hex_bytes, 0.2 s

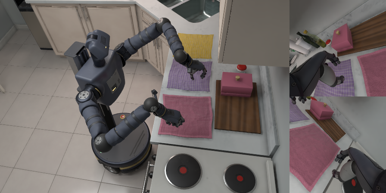R 25 1156 759, -1 100 0, 100 1 3, 29, tips 16 27 123, 23 70 125, 6 72 124, -10 41 66, -21 39 59. L 196 1161 1085, 0 100 1, -97 0 -24, 42, tips 15 -18 124, 24 -75 125, 6 -75 125, -10 -40 66, -21 -39 60. Base. Camera 2196, -9 77 64, 99 11 0

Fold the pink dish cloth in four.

7E79708728168038569377F06C48538118AA82A80089082E8007F58227FF80082A8D17DE8827FB7EC8F5918800800800800800800800800800800800800800800800800800800
